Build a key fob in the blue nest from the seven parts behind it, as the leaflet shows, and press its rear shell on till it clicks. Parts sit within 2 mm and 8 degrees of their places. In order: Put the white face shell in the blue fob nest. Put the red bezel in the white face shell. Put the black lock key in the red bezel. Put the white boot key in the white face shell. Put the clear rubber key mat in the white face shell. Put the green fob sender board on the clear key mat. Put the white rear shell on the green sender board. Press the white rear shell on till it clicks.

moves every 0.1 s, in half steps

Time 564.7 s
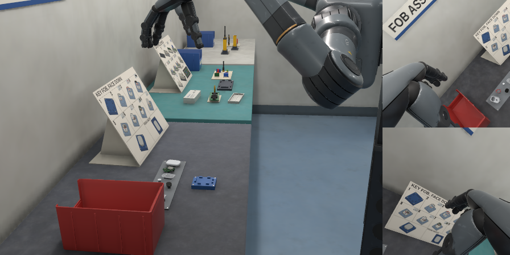C520 R484544622501600501409500542096t517487622i529606624m506607625r482607621e573508670 L489535503500600501591500459096t517513622i529394623m506393625r482393621e567547457

hold
hold
hold
R502498501
Lm500512501r501507501
Lm500543489r503532498
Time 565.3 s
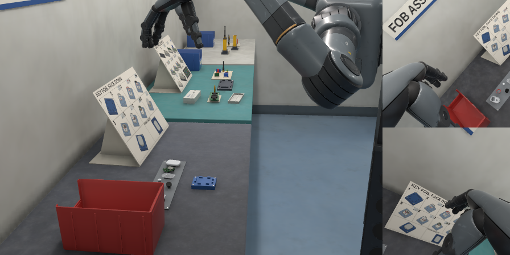C520 R484544622501600500409500542096t517487622i529606624m506607625r482607621e573508670 L489535503500600501591500459096t517513622i529394623m506400625r482397622e567547457

Li500501500m500559465r505561475
Lm500546455r504557450
Lm500522465r502534453
hold
Lm500502493r500501492
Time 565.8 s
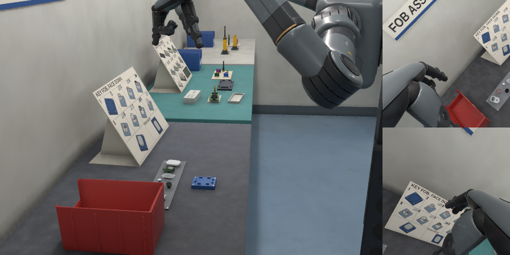C520 R484544622501600500409500542096t517487622i529606624m506607625r482607621e573508670 L489535503500600501591500459071t517513622i529395624m506456579r487461572e567547457

Lm500500495r500500495
L497510505500504500500t500495501i499510501r500499495
L492532514501510498500t500490502i499515501
L485556525501516498500t500490501i499516497
L479576534502518499500t500488499i499514490
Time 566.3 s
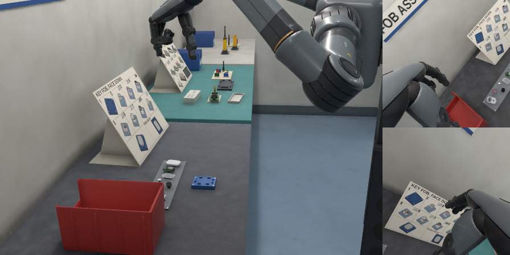C520 R484544622501600500409500542096t517487622i529606624m506607625r482607621e573508670 L487543507501600501587499451053t517503624i527412623m506456575r487460566e567549457

L475590539502518499500t500489494i499513485
L475594539501518498500t500487488i499511488
L477594539501518498500t500487486i500503494e506514502
L477592539502518501500t500489489i500503498e501510502
L477594539502520501500t500495499i499506498m500500499e497510503
